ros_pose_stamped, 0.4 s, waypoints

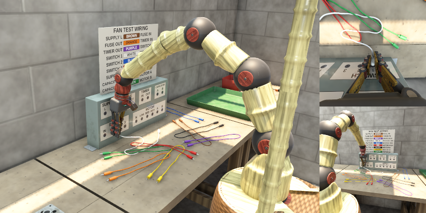R 727 7 74, 15 1 -99, -3 100 0, 11. Base. Camera -177 928 681, 55 -76 -35, -80 -60 4
pose: {position: {x: 0.7267, y: 0.0073, z: 0.0737}, orientation: {x: -0.015, y: 0.997, z: 0.003, w: 0.076}}
gripper: {position: 0.0106}
base: {forward: 0.0000, left: 0.0000, turn_left: 0.000}

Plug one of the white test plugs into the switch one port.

pose: {position: {x: 0.7387, y: 0.0069, z: 0.0781}, orientation: {x: -0.014, y: 0.996, z: 0.003, w: 0.089}}
gripper: {position: 0.0005}
base: {forward: 0.0001, left: 0.0000, turn_left: 0.000}
